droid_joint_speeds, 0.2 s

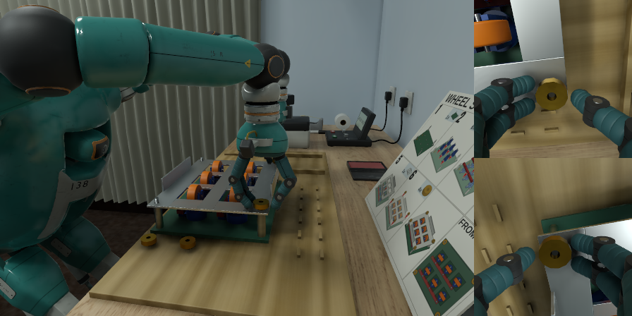R joints 127 54 -90 78 105 -84 -123, 605 -135 845, -1 0 -100, -99 13 1, 33, tips 0 -25 146, 12 24 147, -12 24 146. L joints 136 55 -105 80 -67 76 128, 604 145 847, 1 -1 -100, 17 99 0, 32, tips 0 25 145, 12 -24 147, -12 -24 147. Torso joints 334. Base. Camera 680 -649 1083, -22 93 -29, 98 22 -4

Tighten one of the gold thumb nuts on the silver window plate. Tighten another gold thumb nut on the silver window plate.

[-0.04, -0.03, 0.05, -0.03, -0.03, -0.04, -1.76, 0.82, 0.000, 0.020, 0.000, 0.000, -0.013, 0.000, 0.000, -0.010, 0.000, 0.13, -0.05, -0.24, 0.01, 0.12, -0.12, 1.76, 0.82, 0.000, -0.013, 0.000, 0.000, 0.015, 0.000, 0.000, 0.013, 0.000, 0.006, 0.000, 0.000, 0.00]
